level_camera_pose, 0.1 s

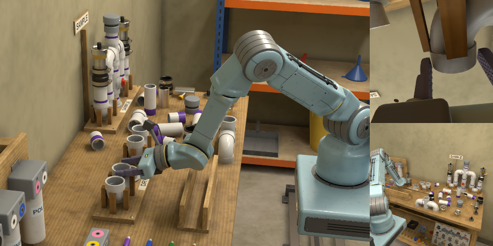R -136 803 1464, -96 26 14, -14 0 -99, 57. Base. Camera 903, 1 42 91, 100 -3 0
R466701616404526514486500401057 B500500500

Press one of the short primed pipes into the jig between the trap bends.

R466694616405528513485495401057
